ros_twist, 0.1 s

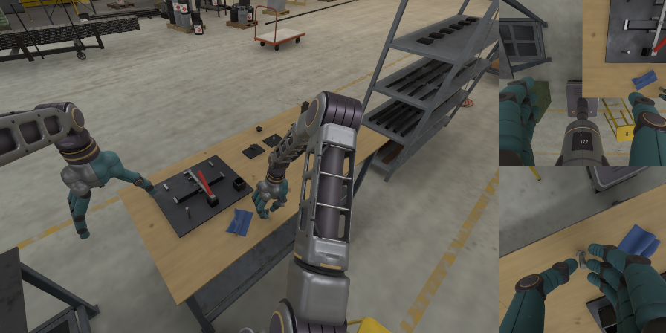R 532 -587 974, 3 8 -100, 39 92 9, 18, tips 0 -26 231, 37 24 234, 0 20 234, -37 23 234. L 696 -4 1337, 0 0 -100, 0 -100 0, 202, tips 0 120 232, 37 -117 234, 0 -117 234, -37 -117 234. Camera 41 -56 1991, 55 -45 -70, -63 -77 0

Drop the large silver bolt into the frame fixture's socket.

right_twist: {linear: {x: 0.001, y: 0.000, z: -0.003}, angular: {x: 0.00, y: 0.00, z: 0.00}}
right_gripper: {position: 0.011}
right_thumb: {thumb_x: 0.000, thumb_y: 0.011, thumb_z: 0.000}
right_index: {index_x: 0.000, index_y: 0.000, index_z: 0.000}
right_middle: {middle_x: 0.000, middle_y: -0.013, middle_z: 0.000}
right_ring: {ring_x: 0.000, ring_y: -0.012, ring_z: 0.000}
left_twist: {linear: {x: 0.000, y: 0.000, z: 0.000}, angular: {x: 0.00, y: 0.00, z: 0.00}}
left_gripper: {position: 0.202}
left_thumb: {thumb_x: 0.000, thumb_y: 0.000, thumb_z: 0.000}
left_index: {index_x: 0.000, index_y: 0.000, index_z: 0.000}
left_middle: {middle_x: 0.000, middle_y: 0.000, middle_z: 0.000}
left_ring: {ring_x: 0.000, ring_y: 0.000, ring_z: 0.000}
